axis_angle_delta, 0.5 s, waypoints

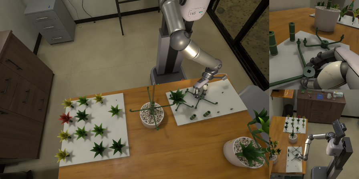R 527 -30 26, 64 4 -77, 7 -100 0, 20, tips 13 21 105, 20 53 106, 6 54 106, -8 34 55. Base. Camera 827 -409 807, -48 -1 -88, 13 99 -9

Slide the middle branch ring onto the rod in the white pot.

position: 0.0 0.1 1.3; gripper: 0.3; thumb: 0.1 1.2 -0.3; index: -0.1 -0.6 -0.2; middle: 0.0 -0.8 -0.3; ring: 0.0 0.0 -0.5
base: 0.0 0.0 0.0
